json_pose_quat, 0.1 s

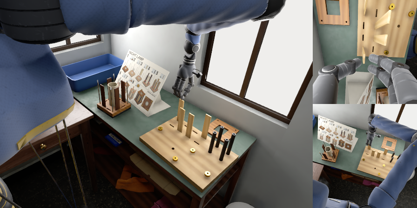R 783 -231 974, -7 2 -100, -97 24 7, 17, tips 0 -20 176, 15 19 178, -15 19 178. Camera -178 -670 1611, 70 44 -56, 56 -83 5
{"arm": {"position": [0.783, -0.231, 0.974], "rotation": [0.019, 0.617, -0.786, -0.030], "gripper": 0.017, "thumb": [0.000, -0.020, 0.176], "index": [0.015, 0.019, 0.178], "middle": [-0.015, 0.019, 0.178]}}

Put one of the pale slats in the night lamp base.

{"arm": {"position": [0.784, -0.232, 0.971], "rotation": [0.017, 0.620, -0.784, -0.027]}}
